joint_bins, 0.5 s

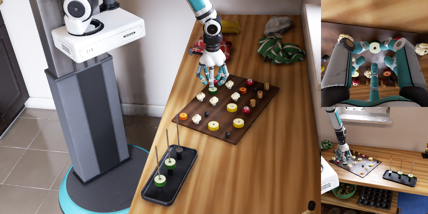R joints -46 43 108 0 29 -14, 409 360 889, 0 0 -100, 50 86 0, 47, tips 0 -31 147, 30 -10 146, 18 25 146, -18 25 147, -29 -10 146. Torso joints 780. Base. Camera 1431 -606 1797, -67 45 -59, 61 79 -8

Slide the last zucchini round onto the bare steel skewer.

128 147 122 130 113 124 58 128 133 128 125 130 128 125 124 128 131 125 128 131 129 128 128 128 128 128
